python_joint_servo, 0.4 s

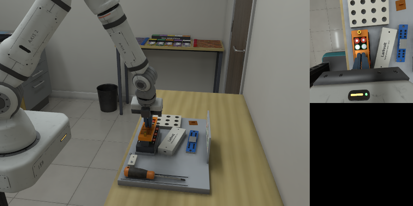R joints -27 32 122 43 24 77, 450 266 909, 0 31 -95, 100 1 0, 3. Torso joints 548. Base. Camera 613 -664 1440, -13 90 -42, 99 15 0
arm.servo_j([-0.468, 0.555, 2.136, 0.753, 0.415, 1.338])
arm.gripper.move(0.003)
torso.move(0.548)
base.move(0.000, 0.000, 0.000)

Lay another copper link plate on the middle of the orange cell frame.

arm.servo_j([-0.471, 0.553, 2.138, 0.741, 0.411, 1.351])
arm.gripper.move(0.018)
